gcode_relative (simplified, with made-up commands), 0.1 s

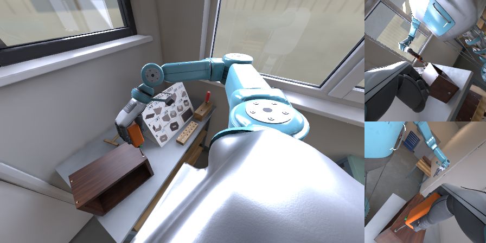R 370 -197 1130, 5 14 -99, 19 97 14, 38, tips 11 12 128, 23 65 129, 3 65 135. L 480 246 1089, 9 -36 -93, 32 89 -32, 0, tips 21 -44 81, 17 -48 124, 6 -43 74. Base. Head -57 46. Camera 77 -67 1479, 38 -59 -71, -84 -54 0

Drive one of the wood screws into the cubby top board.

T1 G91 G1 X0.6 Y0.3 Z-0.7 A0.0 B0.0 C0.0 S23.1
